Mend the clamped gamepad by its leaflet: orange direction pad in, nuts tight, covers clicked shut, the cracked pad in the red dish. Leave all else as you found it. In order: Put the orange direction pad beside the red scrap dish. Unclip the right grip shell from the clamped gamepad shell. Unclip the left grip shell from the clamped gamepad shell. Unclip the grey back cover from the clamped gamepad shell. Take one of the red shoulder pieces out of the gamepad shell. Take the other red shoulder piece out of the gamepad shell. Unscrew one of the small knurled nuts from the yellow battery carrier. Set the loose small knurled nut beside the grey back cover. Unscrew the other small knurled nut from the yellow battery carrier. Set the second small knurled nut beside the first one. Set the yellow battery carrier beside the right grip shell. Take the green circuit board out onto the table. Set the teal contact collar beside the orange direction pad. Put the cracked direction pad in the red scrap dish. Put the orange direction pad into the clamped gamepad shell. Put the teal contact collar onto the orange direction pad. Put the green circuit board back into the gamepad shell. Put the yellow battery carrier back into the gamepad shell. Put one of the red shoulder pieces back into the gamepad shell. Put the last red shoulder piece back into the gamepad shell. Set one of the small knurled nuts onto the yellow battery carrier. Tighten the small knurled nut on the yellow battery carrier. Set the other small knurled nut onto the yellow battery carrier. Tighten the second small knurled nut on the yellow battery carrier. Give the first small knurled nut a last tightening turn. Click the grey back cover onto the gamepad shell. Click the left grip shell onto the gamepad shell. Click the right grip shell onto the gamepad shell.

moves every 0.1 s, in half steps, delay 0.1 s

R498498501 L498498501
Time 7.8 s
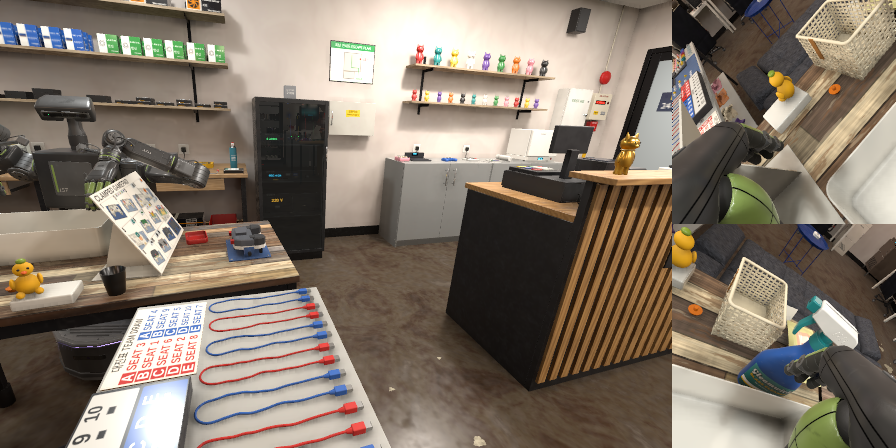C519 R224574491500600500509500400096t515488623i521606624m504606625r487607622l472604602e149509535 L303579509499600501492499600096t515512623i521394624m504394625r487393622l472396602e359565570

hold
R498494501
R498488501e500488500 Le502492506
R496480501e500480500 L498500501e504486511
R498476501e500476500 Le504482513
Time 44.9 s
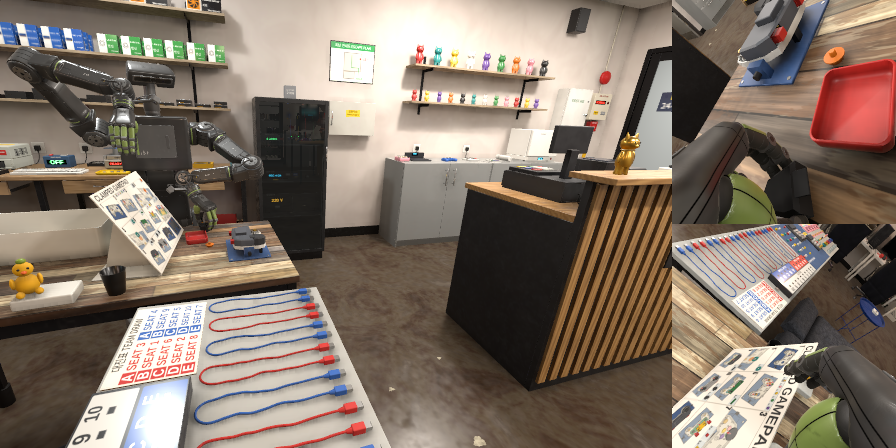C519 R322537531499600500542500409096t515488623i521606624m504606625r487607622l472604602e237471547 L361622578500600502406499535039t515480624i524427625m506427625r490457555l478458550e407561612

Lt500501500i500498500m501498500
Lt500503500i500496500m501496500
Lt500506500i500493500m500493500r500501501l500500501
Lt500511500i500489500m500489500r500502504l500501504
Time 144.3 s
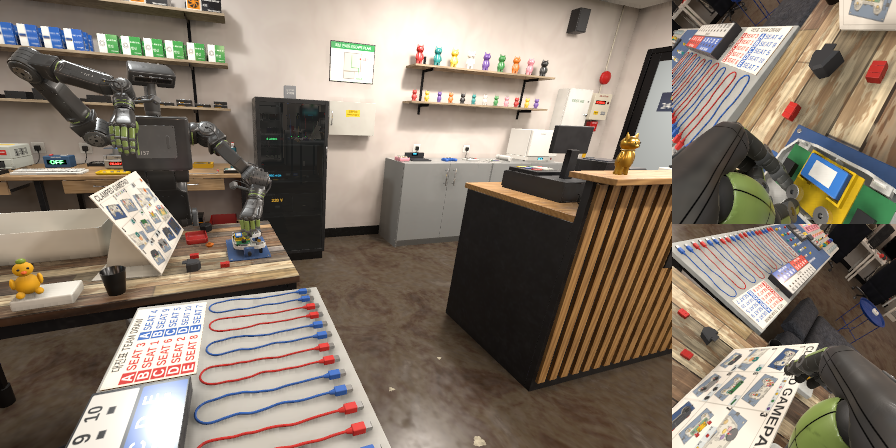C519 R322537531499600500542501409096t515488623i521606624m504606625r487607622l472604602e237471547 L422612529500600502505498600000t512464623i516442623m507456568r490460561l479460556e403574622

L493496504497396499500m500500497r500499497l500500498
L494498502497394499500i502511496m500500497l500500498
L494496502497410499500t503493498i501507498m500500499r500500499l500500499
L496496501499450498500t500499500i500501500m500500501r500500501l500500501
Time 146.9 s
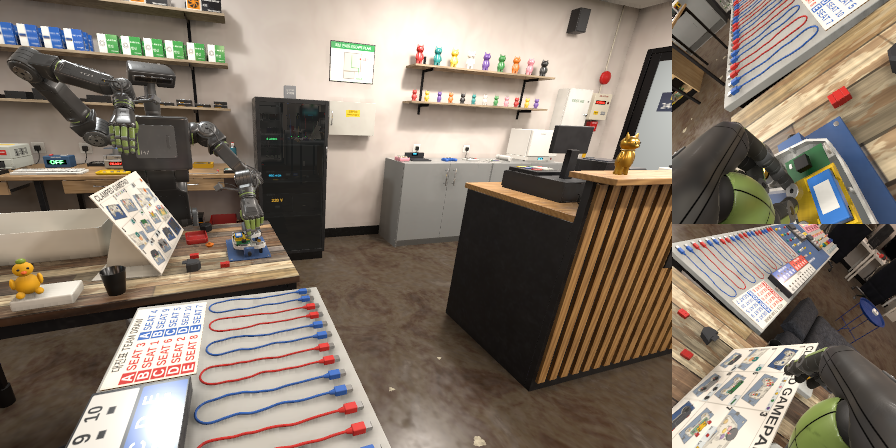C519 R322537531499600500542500409096t515488623i521606624m504606625r487607622l472604602e237471547 L422612530499600502447498585000t512463623i516442624m506456569r491460561l479460555e400579623

L497496503499464498500t500501500i500499500m500500502r500500501l500500501
L499498503500518500500t500502500i500497500m500500502
L503498501500568500500t500503500
L504498499500592500500
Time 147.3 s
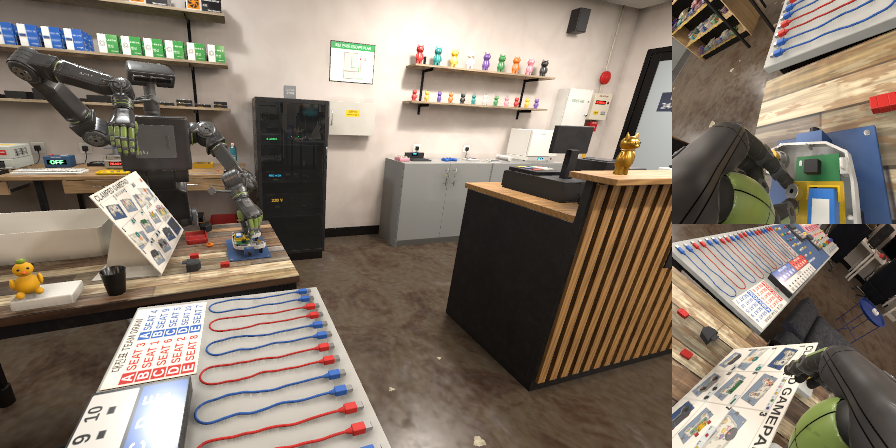C519 R322537531499600500542501409096t515488623i521606624m504606625r487607622l472604602e237471547 L422612530499600502426498567002t512465623i516440625m506456570r491460561l479460555e396581620

L503496495500598500500t500501500
L500496494500598500500t503499501i499500500m500500504r499500504l500500504
L496494495500596500500t503494499i500505499m500500502r499499503l500500502
L492494496498578501500t502500501i499500501m500500503r499500504l500500503
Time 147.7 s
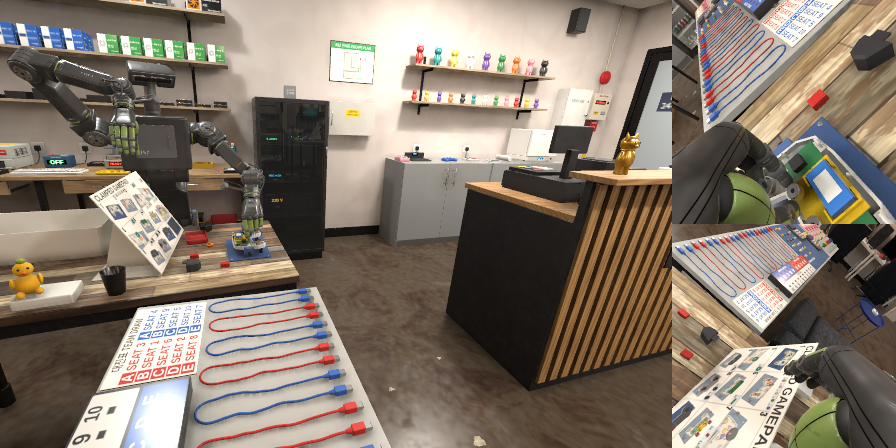C519 R322537531499600500542500409096t515488623i521606624m504606625r487607622l472604602e237471547 L422612529500600502488498599004t513466623i516439625m506456571r491460562l479461556e404575624

L493494498498540501500t501499500i500501500
L494496500500492500500t502492498i501505498m500500499r500500499l500500499
L495498504500444500500t502488496i501509496m500500497r500500497l501500497
L496498506498414501500i501507497
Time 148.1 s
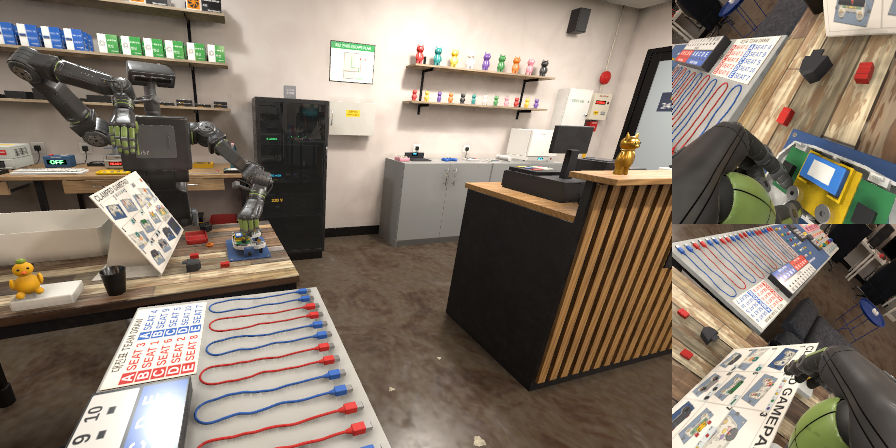C519 R322537531499600500542501409096t515488623i521606624m504606625r487607622l472604602e237471547 L422612528500600501518499598003t514467624i516441624m506457573r490460566l478461559e405572621

L496498506497402499500t503489496i501508497m500500497r500500497l501499498
L495496504499398498500t504489497i502510497m500500497r500500497l501500498
L495496504499394498500i502511496m500500497l500500498
L495496504497410499500t502494498i501507498m500500499r500500499l500500499
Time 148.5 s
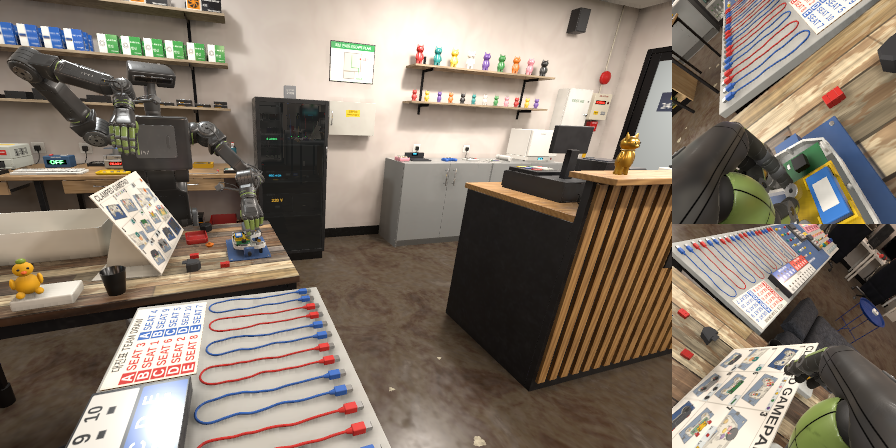C519 R322537531499600500542500409096t515488623i521606624m504606625r487607622l472604602e237471547 L422612530499600502452498588000t513463623i516441624m507456569r490460562l479460556e401577624

L497496503497452499500t501499500i500501500m500500501r500500501l500500501
L501496502500502500500t500502500i500498500m500500502
L503498501502552499500
L504498501502586499500r500500501
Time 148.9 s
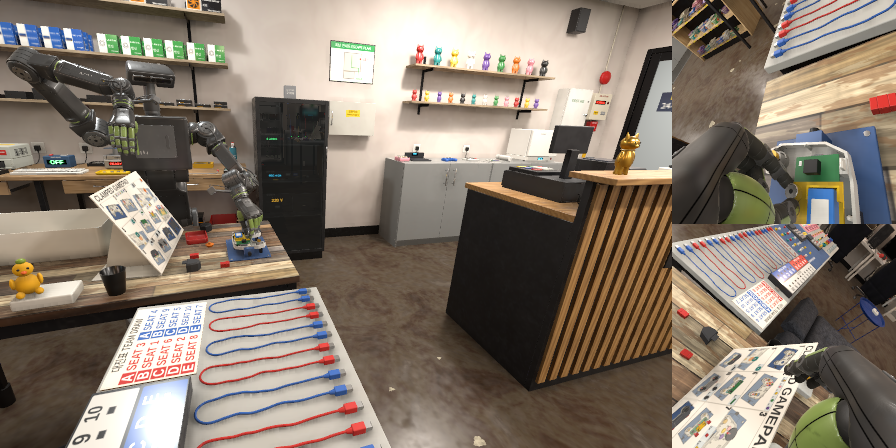C519 R322537531499600500542501409096t515488623i521606624m504606625r487607622l472604602e237471547 L422612530499600501424498565002t513465623i516440624m507456569r490460561l479460555e397580620

L503496497500598500500
L500496494500598500500t502501501i499497501m500500504r500499504l500501504
L496496493500598500500t503496499i500503499m500500503r500499502l500501503
L492494494498588501500t503492498i501506498m500500498r500499499l500500499
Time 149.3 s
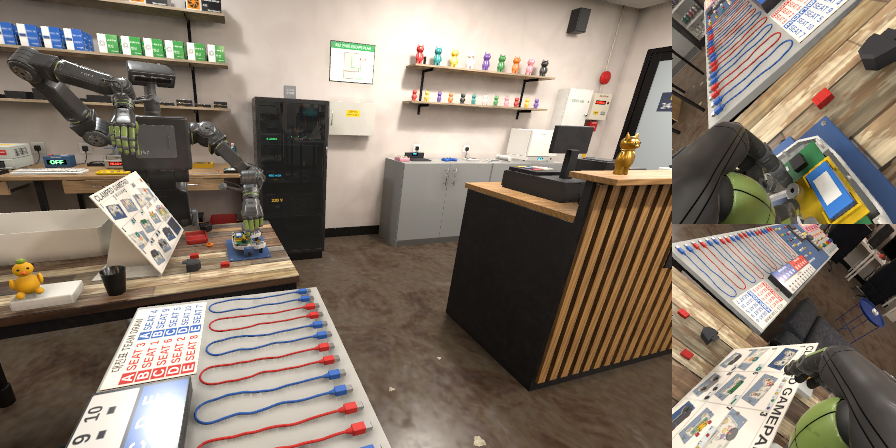C519 R322537531499600500542500409096t515488623i521606624m504606625r487607622l472604602e237471547 L422612529500600502482498598003t513466623i516439624m507456571r490460563l479461557e404574625

L493494498498552501500t502487496i501511497m500500497l501499497
L494496500498508501500t502486496i501509497m500500497r500500497
L492496503500458500500m500500497r500500497l501499498e486528515
L495496504500420500500t503486496i501509497l500499498e475546521
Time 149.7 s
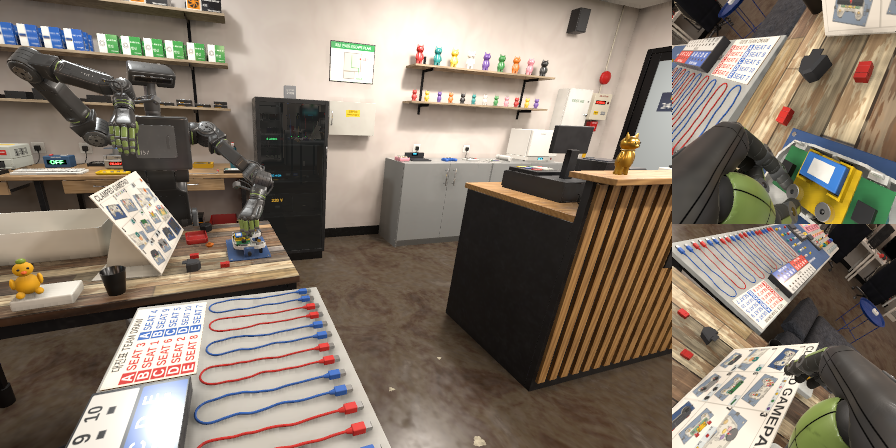C519 R322537531499600500542501409096t515488623i521606624m504606625r487607622l472604602e237471547 L422612529500600501521499598000t513465623i516442624m507456570r490459562l479460556e405571621

L495496504498402501500t504487496m500500497r500500497l500500498
L495496504497398499500t506487496m500500497r500499497l500500498
L494496502499396498500t506488496m500500497l500499498
L494496502499400498500t504491497i501508497l500499499
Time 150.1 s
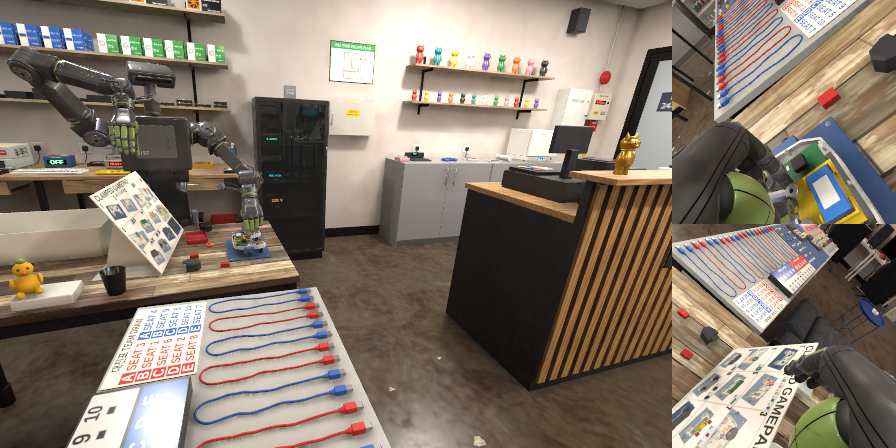C519 R322537531499600500542500409096t515488623i521606624m504606625r487607622l472604602e237471547 L422612530499600502457498590000t512463623i516441624m507456566r490459559l479460553e400579624

L497496503499436498500t501497499i501503499m500500501r500501501l500500501
L499496503499484498500t499501500i500499500m500500502
L503496501499540498500t499503500i500497500
L504498501500580500500
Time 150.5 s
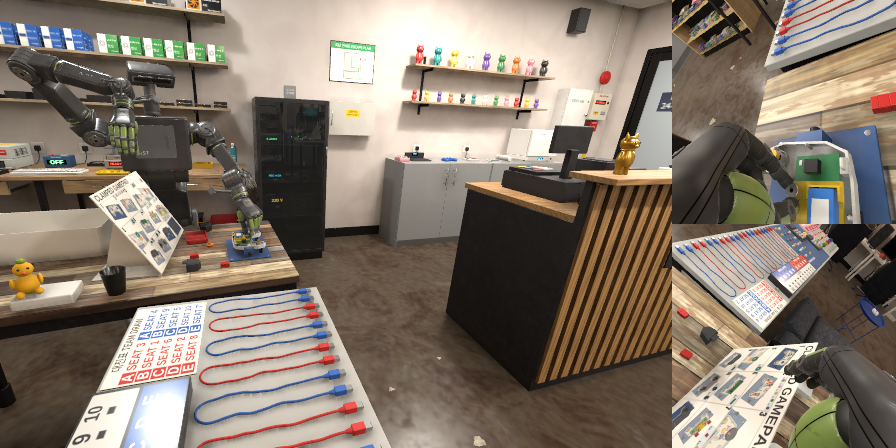C519 R322537531499600500542501409096t515488623i521606624m504606625r487607622l472604602e237471547 L422612530499600502423498563001t513464623i516440624m507456566r490460559l478459553e395582619

L504498499500598500500
L503496495500602500500t503503501i499499501m499500508r500500507l501502506
L497494492500602500500t504498500i500500501m499500507
L494494494498594501500t503500501i500500501m499500506
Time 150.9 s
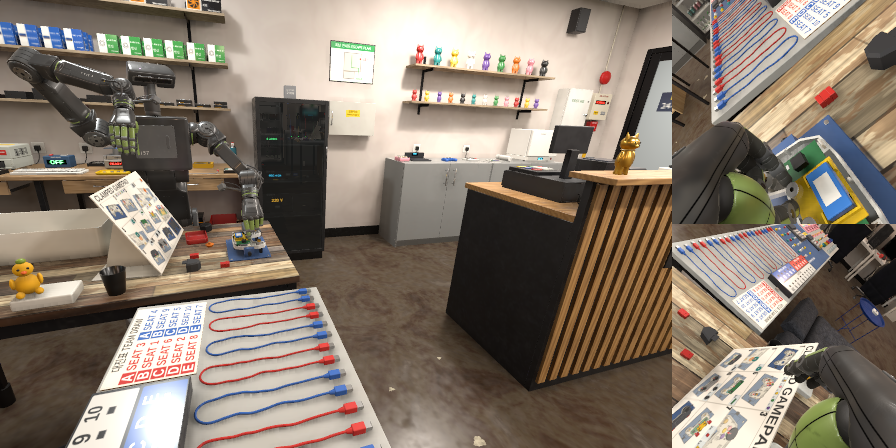C519 R322537531499600500542500409096t515488623i521606624m504606625r487607622l472604602e237471547 L422612529500600502478498598004t512466623i516438624m507456568r490460560l479460555e402576624

L493494498498558501500t501500500i500499500m500500502
L489496499498514501500t500495499i500504499m500501500r499500500l500499500
L491498503500464500500t501489497i501509498m500500497r500500497l500500498
L496500506500424500500t502484495i502512496m500500497r500500497l501500497
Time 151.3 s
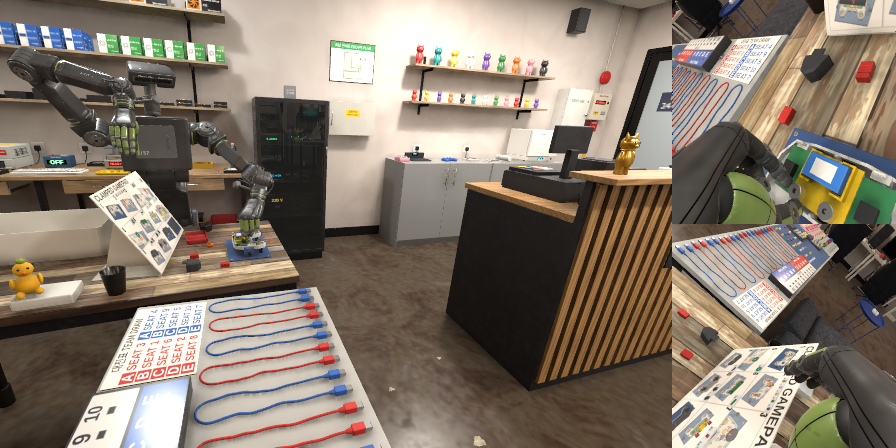C519 R322537531499600500542501409096t515488623i521606624m504606625r487607622l472604602e237471547 L422611528500600501521499598004t515466624i516439624m506457574r490460566l479461559e404572620

L495498504498404501500m500500497r500500497l501500497
L495498504497398499500i502511496m500500497r500500497l501499497e468536498
L495498504499396498500m500500497r500500497
L495498504499400498500t503490497i501509497
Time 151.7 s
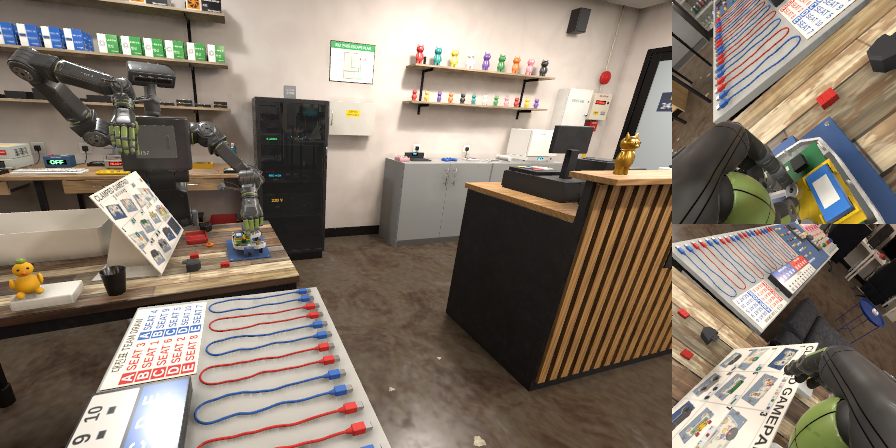C519 R322537531499600500542500409096t515488623i521606624m504606625r487607622l472604602e237471547 L422612530499600502459498591000t513463623i516441624m506457570r490460562l479461556e401578624

L497496503499434498500t501496499i500504499m500500501r500500501l500501500
L499496503t500501500i500499500m500500502l500501501
Lt500503500i500497500
Ll500500501
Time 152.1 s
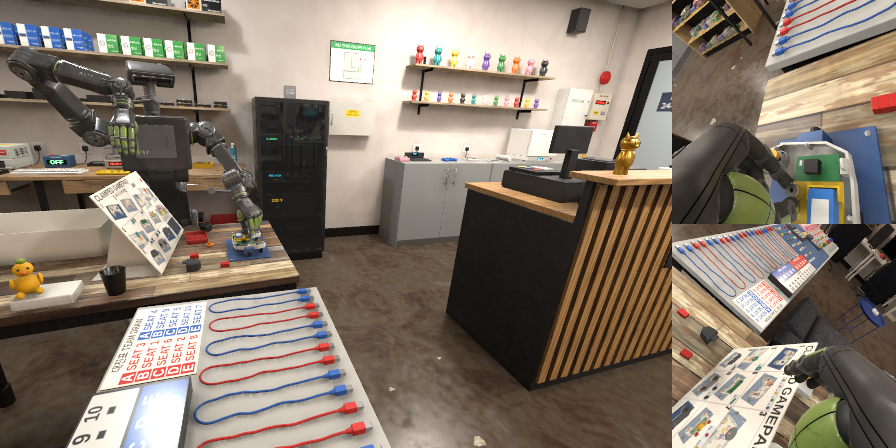C519 R322537531499600500542501409096t515488623i521606624m504606625r487607622l472604602e237471547 L422612530499600502421498562000t513464624i516440625m506457569r490460561l479461555e395582619

hold
Lt501503500m500500501r500500501l500500501
L498496501500504500500m500500502r500500502l500500502
L500498500500540500500t501503501i499499501m500500502
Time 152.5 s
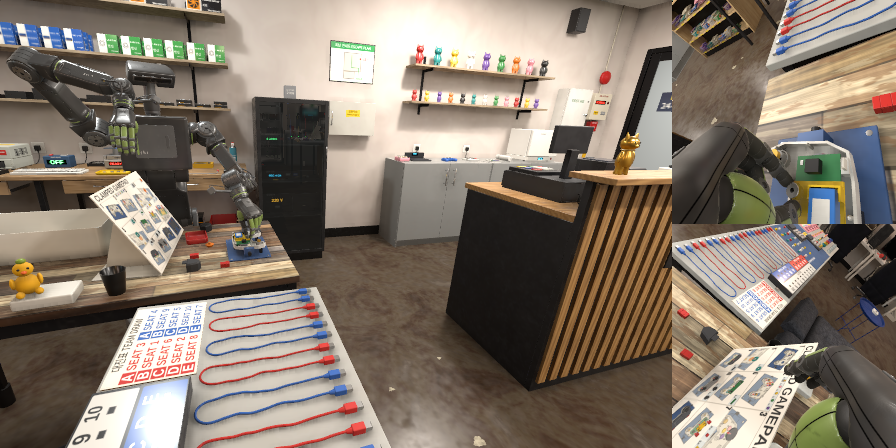C519 R322537531499600500542500409096t515488623i521606624m504606625r487607622l472604602e237471547 L422612530499600502422498562005t514467623i516438624m506456571r490460562l479461557e395582619

L504498499500582500500t501502501i499497501m500500503r500500503l500500503
L499498498500602500500t501495499i500502499m500500502l500500501
L494496496498602501500t500497500i500503500m500500502l500500501
L492494494498570501500t500496500
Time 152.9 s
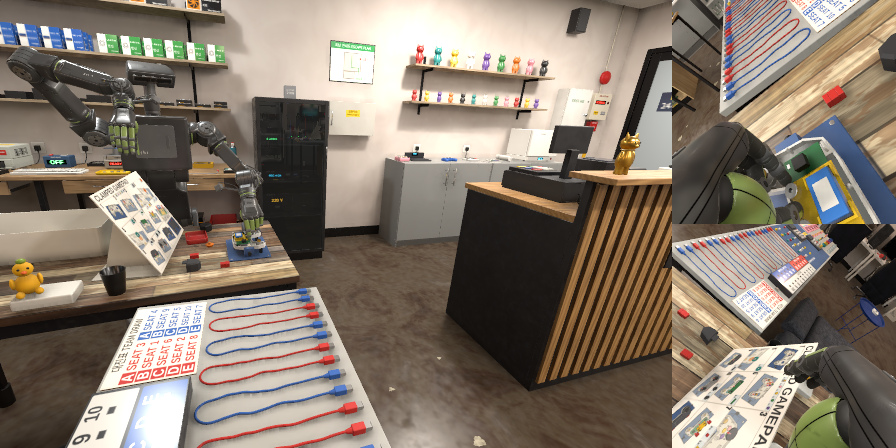C519 R322537531499600500542500409096t515488623i521606624m504606625r487607622l472604602e237471547 L422612530500600502469498595005t515467624i516438625m506457574r490460565l478461559e401578624

L497494497498528501500t500503501
Li501504500
Lt501490497i501508497m500500499
Lt503477492i504519492m500500497r500500498l501499498
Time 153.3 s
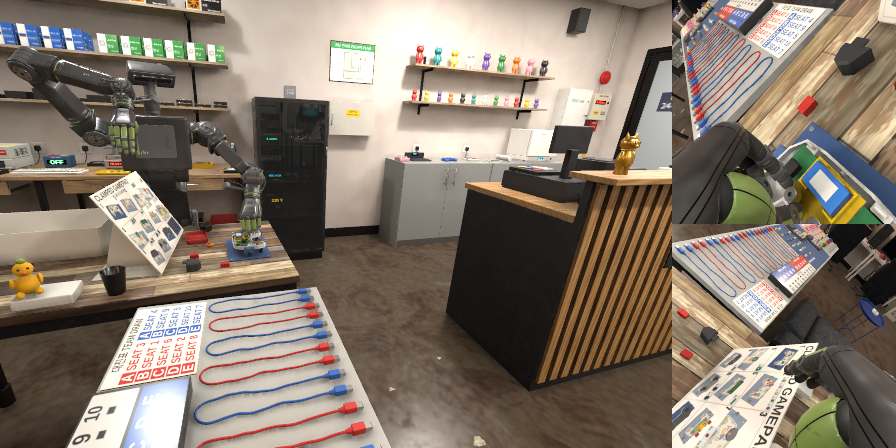C519 R322537531499600500542500409096t515488623i521606624m504606625r487607622l472604602e237471547 L421612529500600501490499599006t514469625i516441625m506457574r490460566l478461559e403575624

L497498503500498500500t503473490i504521490r500500497
L497498503500470500500t503484495i502513495m500500497l501499497
L497496503500432500500t504487496i500511496m500500497r500500497
L497494503499412498500t505486496m500500497r500500497l500500498
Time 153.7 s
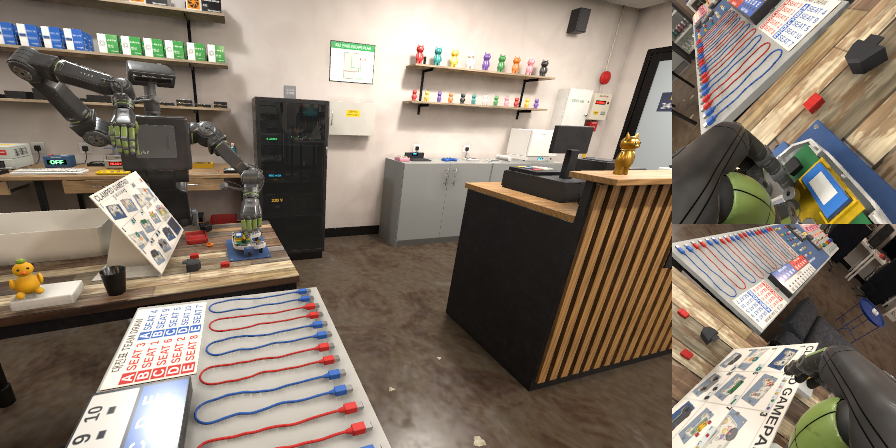C519 R322537531499600500542501409096t515488623i521606624m504606625r487607622l472604602e237471547 L421612529499600501474498597001t513466624i516443624m507456571r491460563l479460557e403576625

L497494503499410498500t504483494i502515494m500500497l500500498
L499492503499438498500t504480492i504519492m500500497r500500497l500500498
L498492501500474500500t503477491i504522490m500500497l500499498
Lm500500497r500499497l500499498
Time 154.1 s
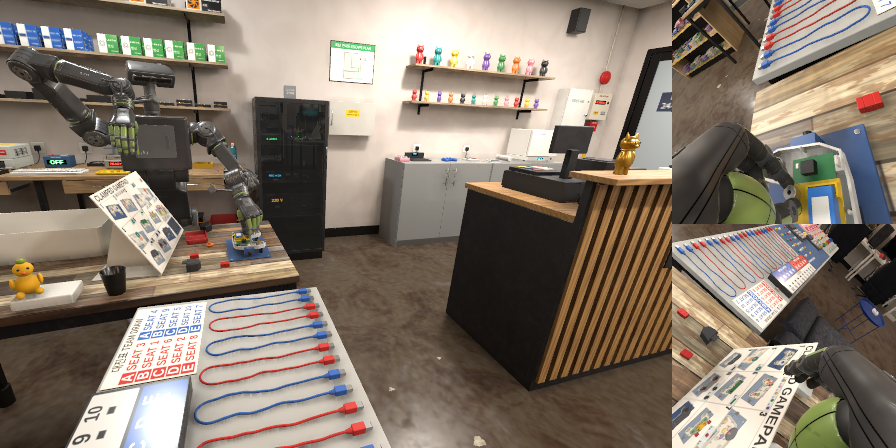C519 R322537531499600500542501409096t515488623i521606624m504606625r487607622l472604602e237471547 L421611530499600501429499571001t514465624i518442625m507456567r491460560l479460554e397581621

L498496501t504487496i499514494m500500497l500499498
Lt507489497i499512496m500500497l500499498
Lt508489497m500499498r499499499
Lt506489497i500509497
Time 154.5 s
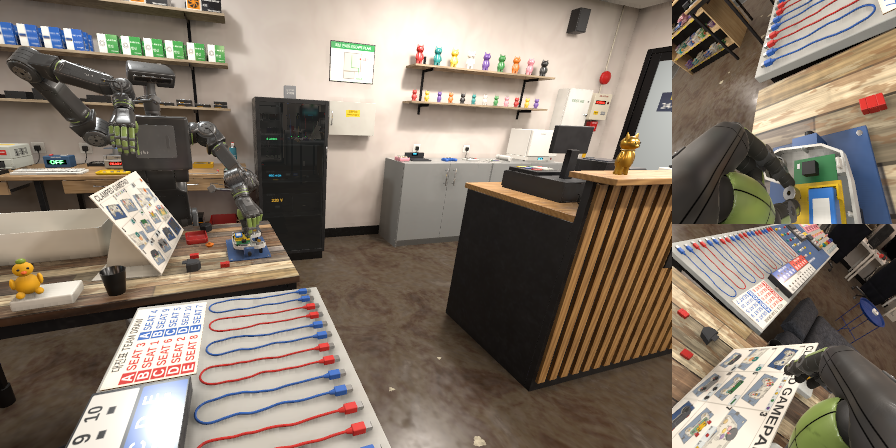C519 R322537531499600500542500409096t515488623i521606624m504606625r487607622l472604602e237471547 L421611529499600501429498570002t514465624i517442625m507456563r491459557l478459552e397581620

Lt503491497i500509497r499499499
L498496501t501492498i500507497r500499499
L498492501t501493498r500498499
L498488501t501494498i501506498
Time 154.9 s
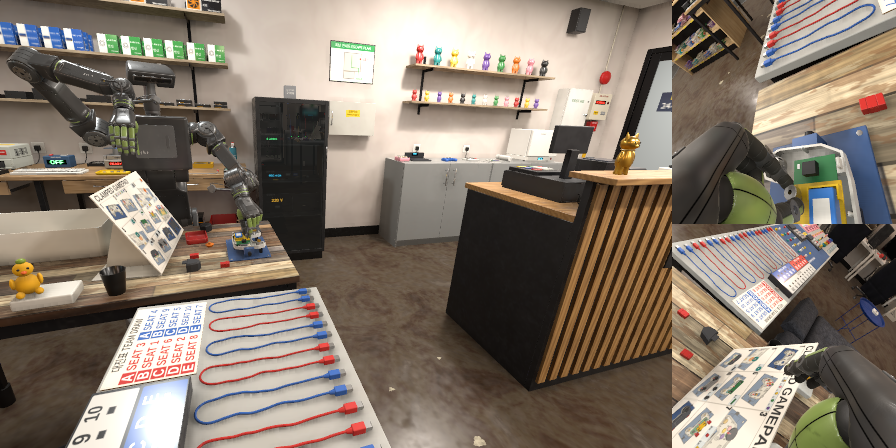C519 R322537531499600500542500409096t515488623i521606624m504606625r487607622l472604602e237471547 L421611529499600501429498570003t516466624i516441625m507455563r490458556l478458551e397580620

L499484503i501505498r500499500
L499482503t500494499m500500501r500500501
L498486501i501505499l500500501
Lt500495499m500500502
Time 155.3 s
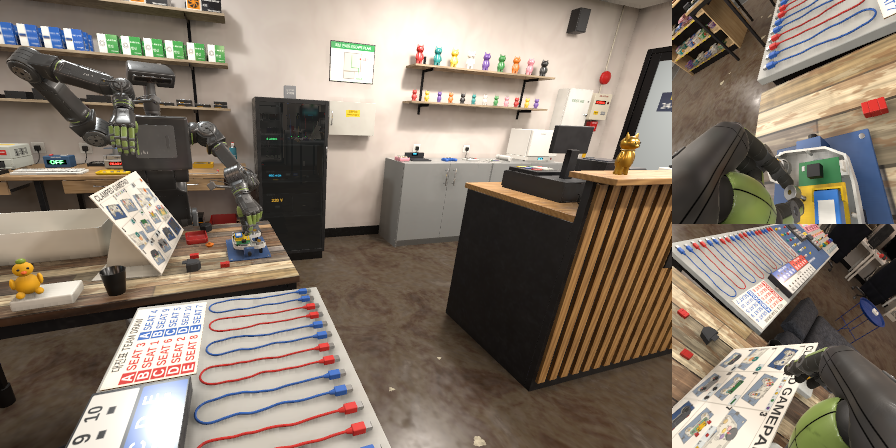C519 R322537531499600500542500409096t515488623i521606624m504606625r487607622l472604602e237471547 L421608529499600501429498570003t516466624i516441624m507455563r490457556l478458551e397580620

Li500505499r500501501
Ll501501501
hold
L492494509m500500501r500500501
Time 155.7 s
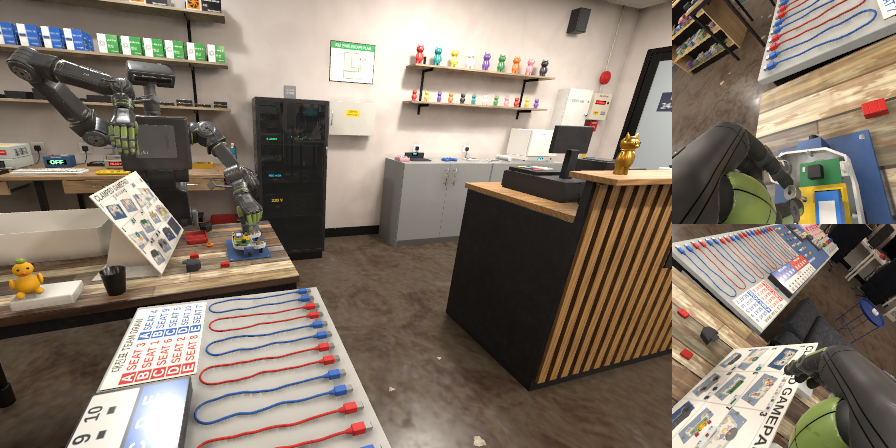C519 R322537531499600500542500409096t515488623i521606624m504606625r487607622l472604602e237471547 L421608529499600501429498570003t516466625i516441625m507455565r490458558l478459552e397580619

L483488518
L471492533
L458500546
L447506560
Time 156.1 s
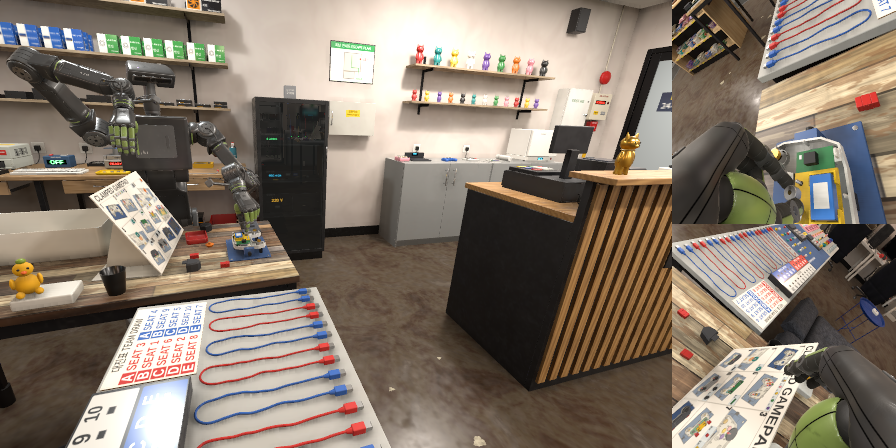C519 R322537531499600500542501409096t515488623i521606624m504606625r487607622l472604602e237471547 L417607534499600501429498570003t516466624i516441625m507455566r490458558l479459553e398581623

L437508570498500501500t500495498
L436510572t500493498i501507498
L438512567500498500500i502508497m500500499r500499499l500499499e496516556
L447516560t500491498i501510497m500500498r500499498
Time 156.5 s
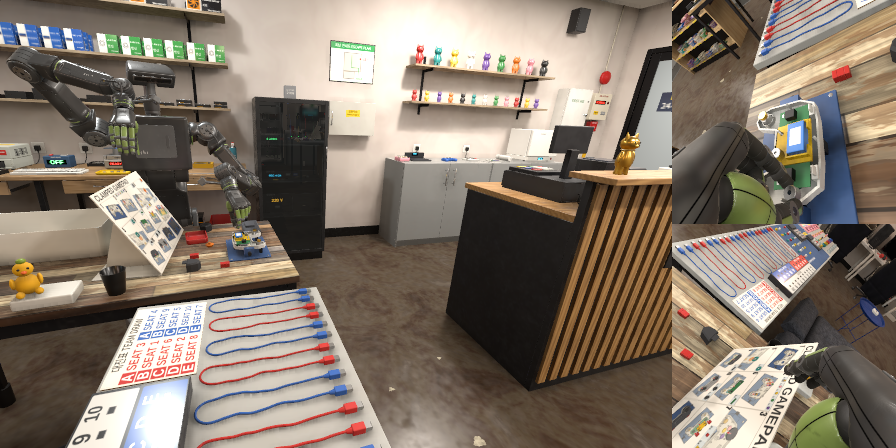C519 R322537531499600500542500409096t515488623i521606624m504606625r487607622l472604602e237471547 L404609549499600500429500570003t515466624i516441625m507455566r490458558l479459553e396586636

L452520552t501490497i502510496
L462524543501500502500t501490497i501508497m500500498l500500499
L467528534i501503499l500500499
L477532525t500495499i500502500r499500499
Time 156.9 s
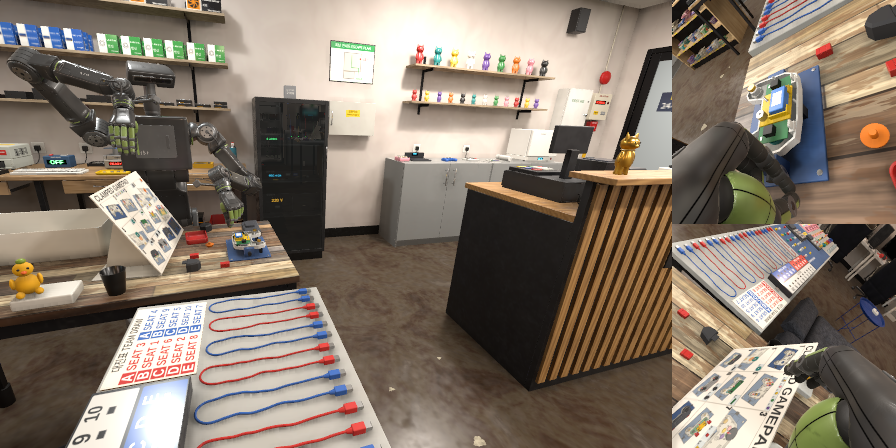C519 R322537531499600500542501409096t515488623i521606624m504606625r487607622l472604602e237471547 L395614559499600500428499570000t515460623i517448623m507455563r490457557l478458552e394589646

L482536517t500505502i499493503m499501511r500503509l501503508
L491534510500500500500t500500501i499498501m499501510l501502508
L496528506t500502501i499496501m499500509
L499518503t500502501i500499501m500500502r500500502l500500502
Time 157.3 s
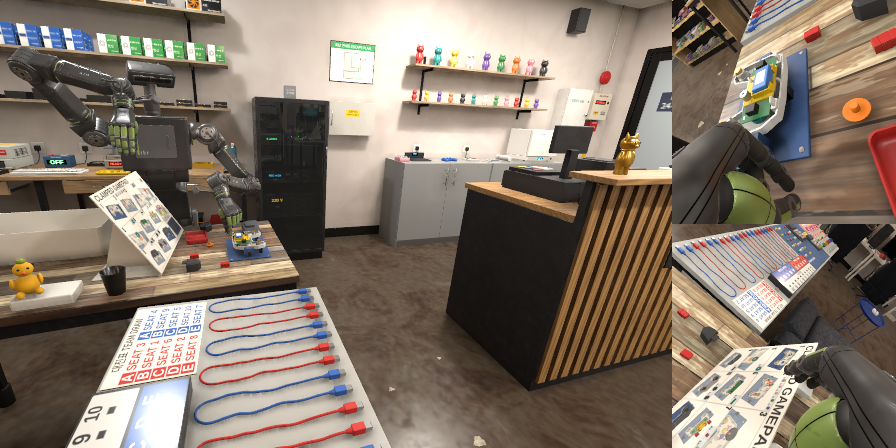C519 R322537531499600500542500409096t515488623i521606624m504606625r487607622l472604602e237471547 L392622562499600500428499570000t515461624i516444625m506457572r490460564l479461558e392591651

L498508501t499507501i499494501m500500502r500500501l500500501
Lt500513500i499489500
Lt500511500m500500501
hold
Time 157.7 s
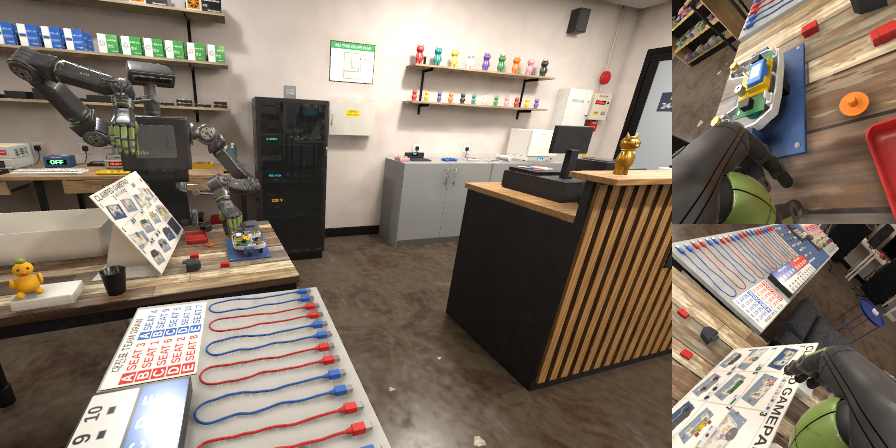C519 R322537531499600500542500409096t515488623i521606624m504606625r487607622l472604602e237471547 L392624562499600500428499570008t515470624i516437625m506456575r490460566l479461559e391592652

hold
hold
hold
L498490501
L498482501
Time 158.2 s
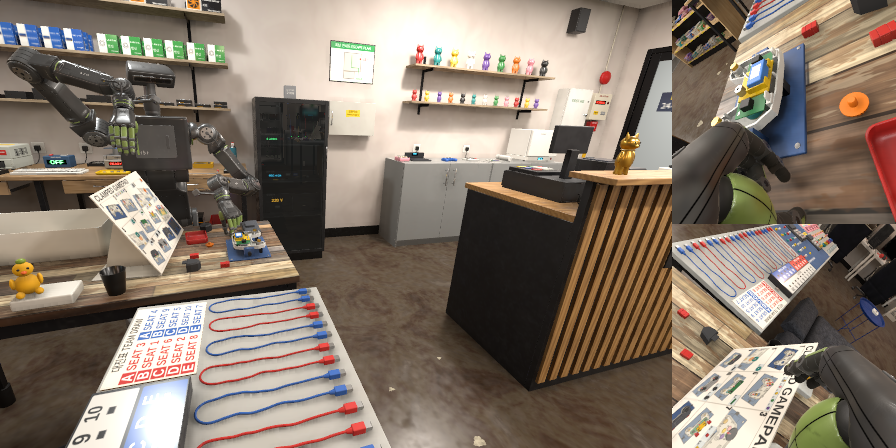C519 R322537531499600500542500409096t515488623i521606624m504606625r487607622l472604602e237471547 L392624562499600500428499570015t515474624i515432625m506456575r490460566l479461560e391592652

L498476501
L499474503
L499480503
hold
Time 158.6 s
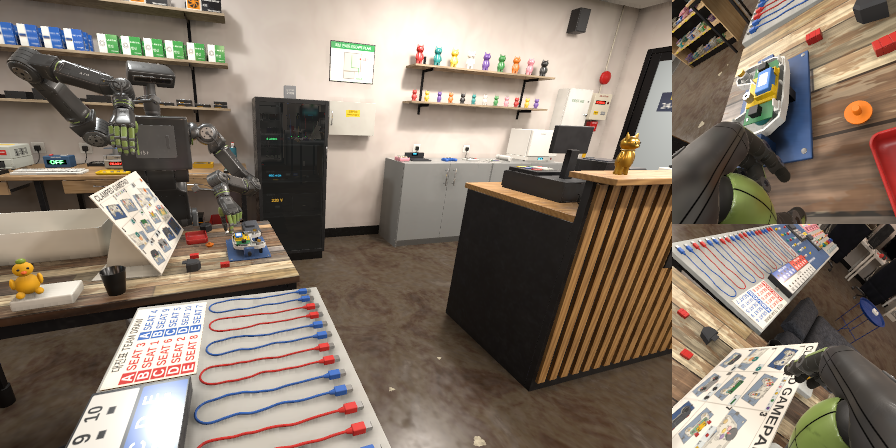C519 R322537531499600500542500409096t515488623i521606624m504606625r487607622l472604602e237471547 L392619562499600500428499570015t515474624i515432625m506456575r490460566l479461560e392591651

hold
hold
L496492506500494500500
L492486513500484500500
L485492524501470497500
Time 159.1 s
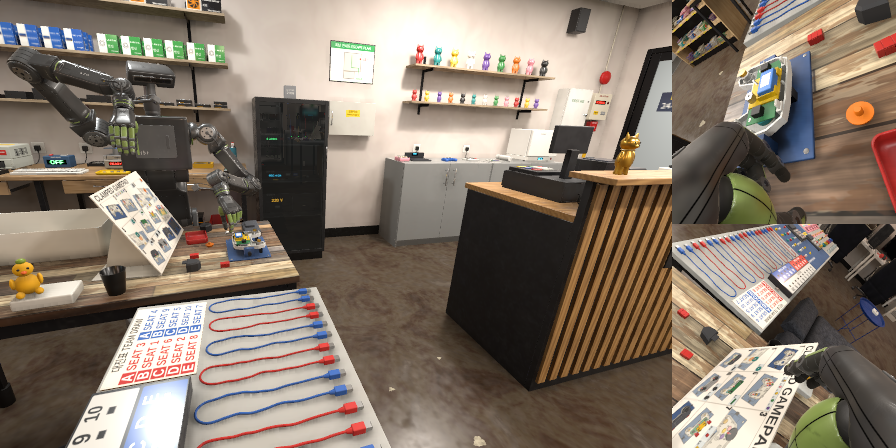C519 R322537531499600500542500409096t515488623i521606624m504606625r487607622l472604602e237471547 L391618563499600500427499569015t515474624i515432625m506456575r490460566l479461560e392591651

L480504534501460497500
L480508534501460497500e468520494
L482508529502466499500e475516494
L489504516502480499500
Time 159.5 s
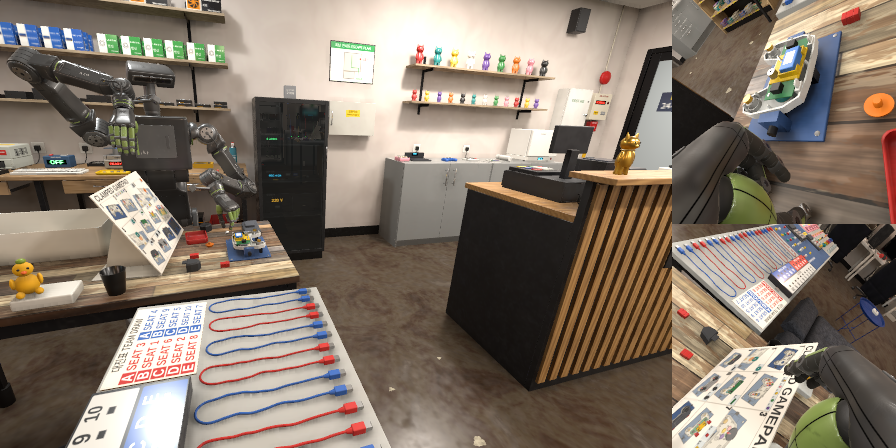C519 R322537531499600500542500409096t515488623i521606624m504606625r487607622l472604602e237471547 L388619569500600501412500548015t515474624i515432625m506456575r490460566l479461560e386595650

hold
hold
hold
L499504503
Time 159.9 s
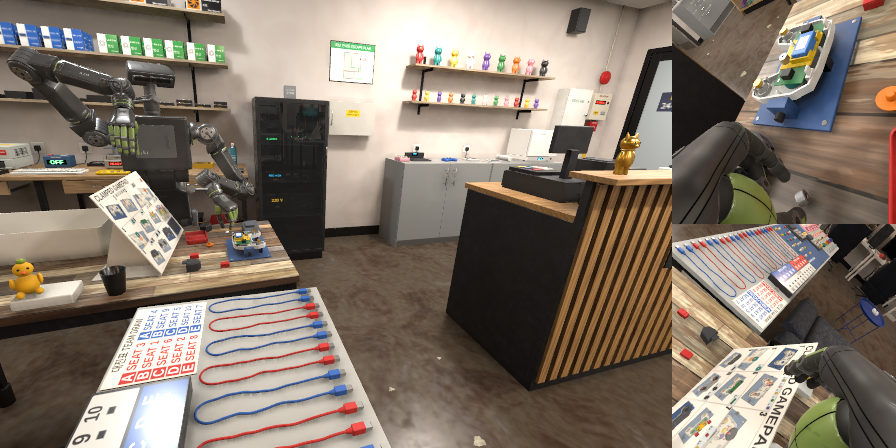C519 R322537531499600500542500409096t515488623i521606624m504606625r487607622l472604602e237471547 L387619571501600502408500540015t515474624i515432625m506456575r490460566l479461560e384597649

L499512503503500501500
L499516503
L498516501
L498514501
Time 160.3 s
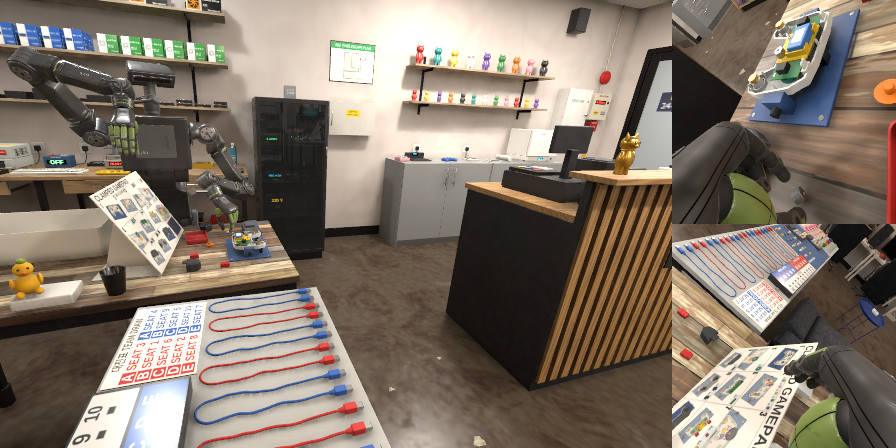C519 R322537531499600500542500409096t515488623i521606624m504606625r487607622l472604602e237471547 L387622571500600503408499540015t515474624i515432625m506456575r490460566l479461560e383597649

L498512501
L498508501
L498504501
hold
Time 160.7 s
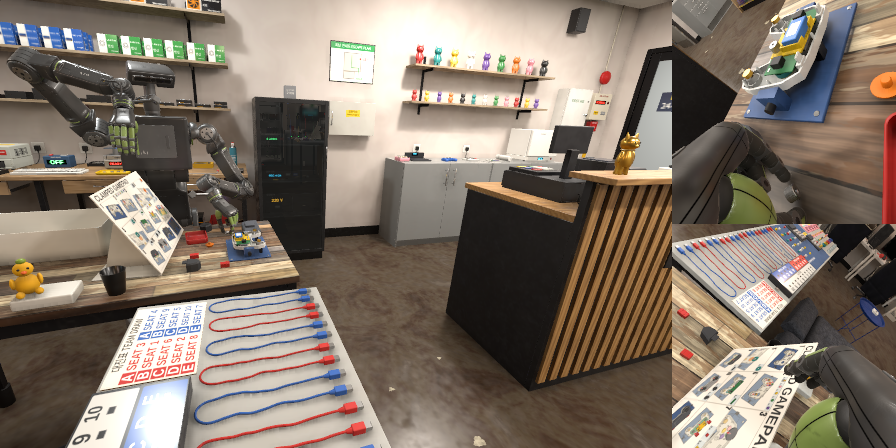C519 R322537531499600500542500409096t515488623i521606624m504606625r487607622l472604602e237471547 L387625571500600503408499540015t515474624i515432625m506456575r490460566l479461560e382597650

Lt500494500i500503501
hold
Li500504500
L499504503t500495500i500507500
Lt500496500
